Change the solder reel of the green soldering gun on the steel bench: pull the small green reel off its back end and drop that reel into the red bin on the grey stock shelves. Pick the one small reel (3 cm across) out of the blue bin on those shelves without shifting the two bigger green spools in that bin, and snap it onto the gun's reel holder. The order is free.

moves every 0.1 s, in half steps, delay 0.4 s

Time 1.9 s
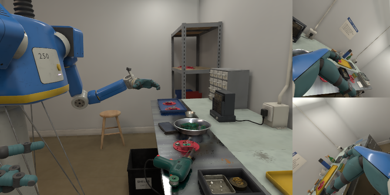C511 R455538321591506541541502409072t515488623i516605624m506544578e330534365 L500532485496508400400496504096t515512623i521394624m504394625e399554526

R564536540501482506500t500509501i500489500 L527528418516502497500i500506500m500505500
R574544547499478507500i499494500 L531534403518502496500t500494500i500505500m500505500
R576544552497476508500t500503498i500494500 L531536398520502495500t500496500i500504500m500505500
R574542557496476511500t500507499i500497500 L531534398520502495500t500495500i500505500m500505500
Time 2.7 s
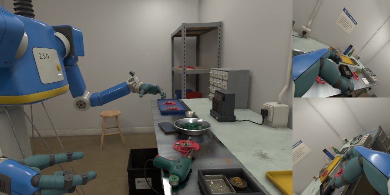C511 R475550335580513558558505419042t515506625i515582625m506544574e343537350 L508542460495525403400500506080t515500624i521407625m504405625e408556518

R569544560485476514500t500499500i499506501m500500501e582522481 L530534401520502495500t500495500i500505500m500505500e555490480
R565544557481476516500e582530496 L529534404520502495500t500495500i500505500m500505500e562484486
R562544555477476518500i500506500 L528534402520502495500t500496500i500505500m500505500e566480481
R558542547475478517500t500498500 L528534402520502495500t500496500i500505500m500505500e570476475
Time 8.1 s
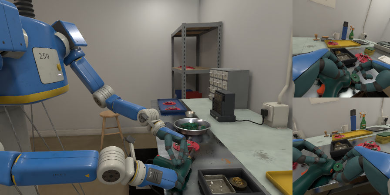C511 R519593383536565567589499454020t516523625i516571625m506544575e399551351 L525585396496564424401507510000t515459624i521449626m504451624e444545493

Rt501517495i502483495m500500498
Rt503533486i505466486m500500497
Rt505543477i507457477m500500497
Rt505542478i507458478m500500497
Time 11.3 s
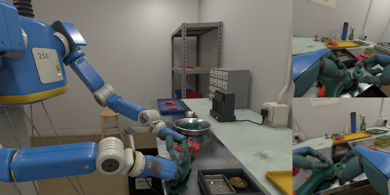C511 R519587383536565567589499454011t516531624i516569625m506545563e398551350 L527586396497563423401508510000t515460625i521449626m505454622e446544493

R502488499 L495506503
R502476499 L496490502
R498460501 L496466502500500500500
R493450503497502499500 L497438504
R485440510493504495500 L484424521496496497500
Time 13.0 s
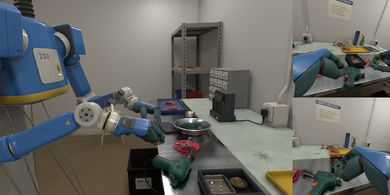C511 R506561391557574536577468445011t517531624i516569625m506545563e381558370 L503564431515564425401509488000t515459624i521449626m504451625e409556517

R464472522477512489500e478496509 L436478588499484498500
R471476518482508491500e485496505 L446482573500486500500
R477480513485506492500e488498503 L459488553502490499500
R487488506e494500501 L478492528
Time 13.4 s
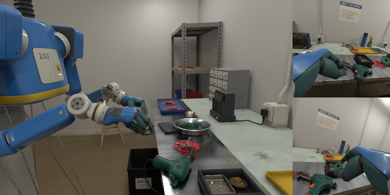C511 R498555396566573518569452446011t517531624i516569625m506545563e374558374 L490560450525564428404510476000t515459624i521449626m504451625e388553526

R495494503e498500501 L492496511500498500500
hold
hold
hold
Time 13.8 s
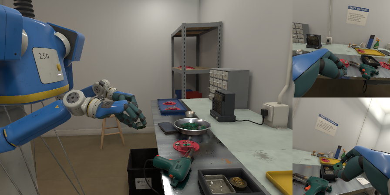C511 R494551398570571507563442448011t517531624i516569625m506545563e371557375 L482557462531564430406511469000t515459624i521449626m504451625e375549531

R499498498
L499498498
R498496496 L500500496
R496496497
Li500502499
Lt500498498
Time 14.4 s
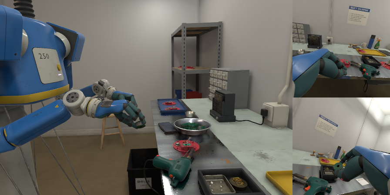C511 R494551399570571507564442448011t517531624i516569625m506545563e371557375 L482558462531564430406510469000t515459624i521449626m504451625e375549531

hold
Rt504540479i508456476
Lt500497499 B499502500
B498507502
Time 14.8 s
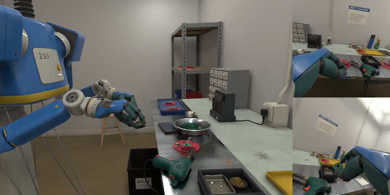C511 R494551398570571507564442448011t517531624i516569625m506545563e371557375 L482558461531564430406510469000t515459624i522449626m504451625e375549531

B496514504
B493521506
B490529508
B488537510
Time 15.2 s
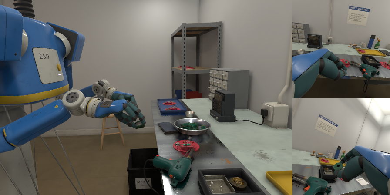C511 R494551398570571508564443448011t516531624i515569625m506545563e371557375 L482558461531564430406510469000t515460623i522449625m504451625e375549531

B487543511
Li499503499 B485548513
B483553515
B481557515
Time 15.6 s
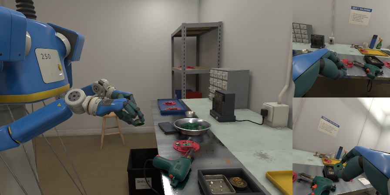C511 R492551410570571509565443450011t516531624i515569625m506545563e369557388 L479558473532565431406511467000t515459623i522449625m504451625e369549544

B480561516
B479564517
Rt503540480 B478567518
B477568519
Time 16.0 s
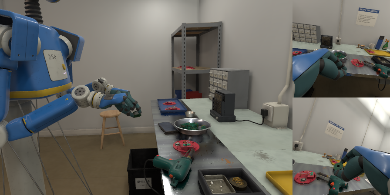C511 R488551438570571512567443452011t516531624i515569625m506545563e366557411 L473558500535564432408510463000t515459624i521449625m504451625e360549567

B477569519
B478569519
B478569519
Li500502499 B478565518
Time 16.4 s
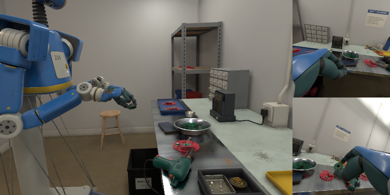C511 R481551472569571515569443456011t516531624i515569625m506545563e360557439 L462558534538564434410510458000t515459624i521449625m504451625e345549594

B479563517
B481559516
B482556515
B483550514
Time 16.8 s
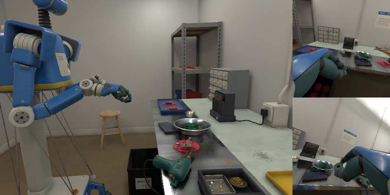C511 R471551509568571519571442460012t515530624i515568625m506545563e353557468 L449558569542564436412510453000t515459624i521449625m504451625e330549622

B485546513
B488539511
B490533509
B492525506
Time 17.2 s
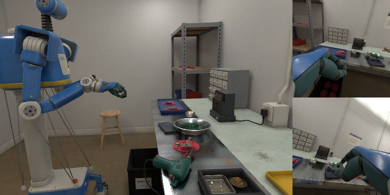C511 R461551539567571522573442463012t515530624i515568625m506545563e345557492 L436558598545564438415510449000t515459624i521449625m504451625e315549645

B494518505
B496511503
B499505501
B502506502
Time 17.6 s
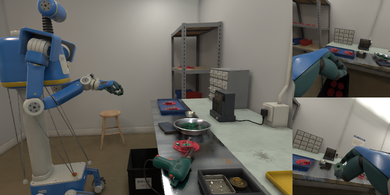C511 R454551558566571524574442466012t515530624i515568625m506545563e341557506 L428558616547564439416510446000t515459624i521449625m504451625e306549657

B505512504
B507521506
B510529509
B513537512
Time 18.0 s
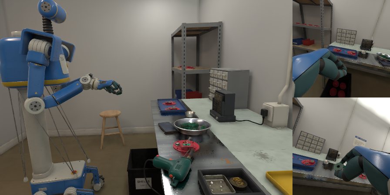C511 R452551562566571525574442466012t515530624i515568625m506545563e340557509 L425558621547564440417511446000t515459624i521449625m504451625e304549661

B515543513
R499498507 B517548515
R498498501500502500500 B519554517
B520558519
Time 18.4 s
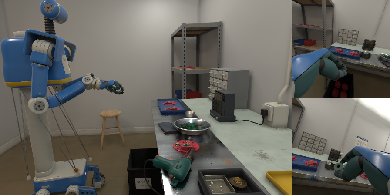C511 R455551574565571527575443468012t515530624i515568625m506545563e344557522 L426558632549565441418511444000t515459624i521449625m504451625e304549673

B521561520
B522564521
Lt501496500i499503499 B523567521
B523569522
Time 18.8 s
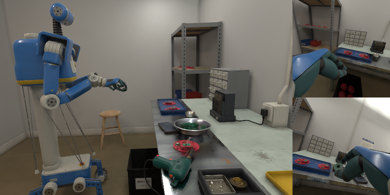C511 R458551604564571529576443471012t515530624i515568625m506545563e349557547 L427558660551564443421511440000t515459624i521449625m504451625e302549695

B523567521
Li500503499 B523566521
Lt501497499 B522564521
B521562520
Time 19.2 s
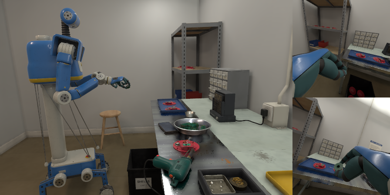C511 R460551641562571533578443475012t515530624i515568625m506545563e355557578 L426558695555564447425511435000t515459624i521449625m504451625e299549723

B520558518
B518553516
B516547515
B514541513
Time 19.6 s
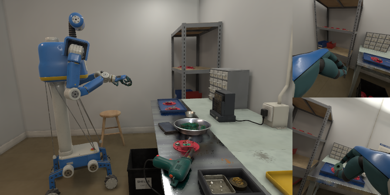C511 R460551680560571537580443481012t515530624i515568625m506545563e359557609 L422558731558564450429510431000t515459624i521449625m504451625e294549750

B512534511
B509527509
Lt500498499 B507518506
B504510503
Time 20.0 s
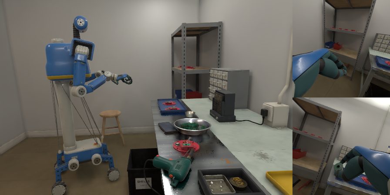C511 R457551709558571539580442485012t515530624i515568625m506545563e361557632 L417558759560564453432510427000t515459624i521449625m504451625e290549770

B503504501
B507500500
B517499500
B527500500
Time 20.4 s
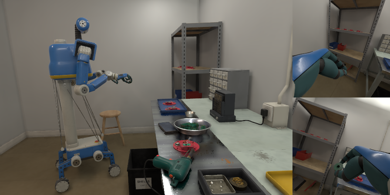C511 R456551723558571541581442486012t515530624i515568625m506545563e361557641 L415558772562564454434510426000t515459624i521449625m504451625e288549778

R507502505 B537501500
B546501499
B553501499
B559501499
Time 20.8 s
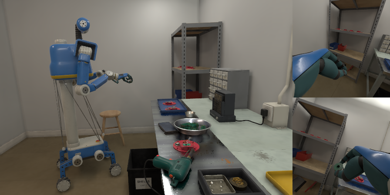C511 R460551724558570541580442486012t515530624i515568625m506545563e367557644 L418557773562564455434511426000t515459624i521449625m504451625e293549781

B564500499
B567500499
B569500499
B569501499
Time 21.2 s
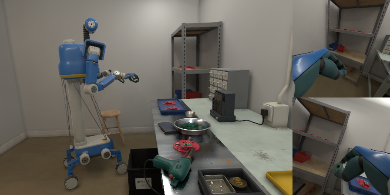C511 R479551734558571541581442486012t515530624i515568625m506545563e387557655 L437558783562564454434511426000t515459624i521449625m504451625e313549791

B567501499
B565501499
B560500499
B553500499
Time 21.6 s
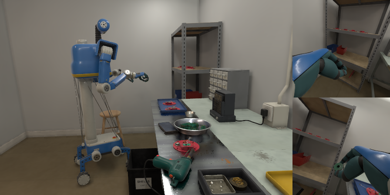C511 R505551746558571541581443486012t515530624i515568625m506545563e413557667 L464558795561564454434510426000t515459624i521449625m504451625e340549804

B546500499
B538501500
B529501500
B519500500
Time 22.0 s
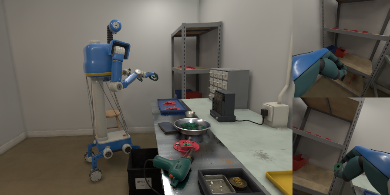C511 R530551757558571541581443486012t515530624i515568625m506545563e436557678 L489558807561564454433510426000t515459624i521449625m504451625e363549815

hold
hold
hold
hold
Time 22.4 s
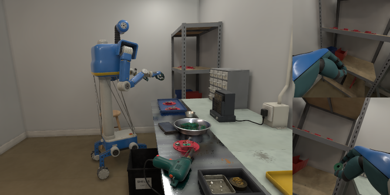C511 R544551764558571541581443486012t515530624i515568625m506545563e448557684 L503558813561564454433510426000t515459624i521449625m504451625e375549821

hold
hold
hold
hold
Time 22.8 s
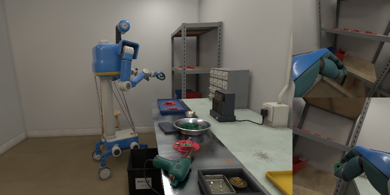C511 R544551763558571541580442486012t515530624i515568625m506545563e448557684 L503558813561564454433511426000t515459624i521449625m504451625e375549821

hold
B506501506
B518502519
B532503534
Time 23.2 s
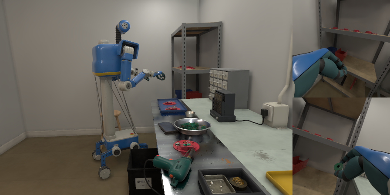C511 R544551764558571541581443486012t515530624i515568625m506545563e448557684 L503558813561564454433510426000t515459624i521449625m504451625e375549821

B544505547
B554508558
B559509563
B561509565
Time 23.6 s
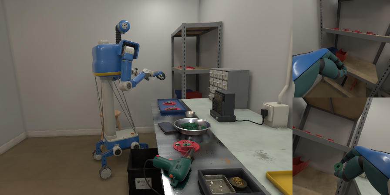C511 R546550770557570543581442488012t514530624i515568625m506545563e457557689 L503557818563564456436511424000t515459624i521449625m504451625e377549822

B558508562
B549507554
B540505543
B526503529
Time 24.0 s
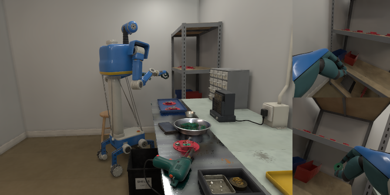C511 R560551805548571552582443503012t514530624i515568625m506545563e487557711 L510558845569564468450511414000t515459624i521449625m504451625e384549827

B512501514
B508499510
B516497518
B531495533
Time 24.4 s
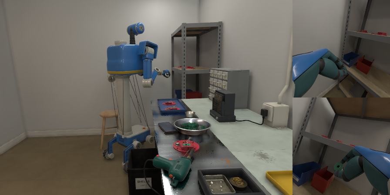C511 R566552838540571558581443515012t514530624i515568625m506545563e505557730 L511558870573564478463510408000t515459624i521449625m504451625e388549832

B544494546
B553493556
B559493564
B562493567
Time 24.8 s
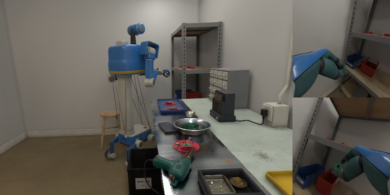C511 R566550845537570561579442519012t514530624i515568625m506545563e513557737 L508557874575564482468511406000t515459624i521449625m504451625e391549832

B562493566
B556493561
B549494553
B539495542
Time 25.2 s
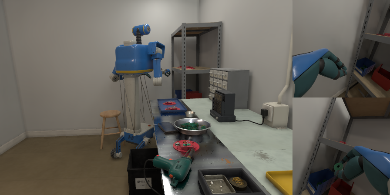C511 R571551875527571565576443530012t514530624i515568625m506545563e532557756 L510558895576564493482510402000t515459624i521449625m504451625e397549834

B526496528
B512498514
hold
hold
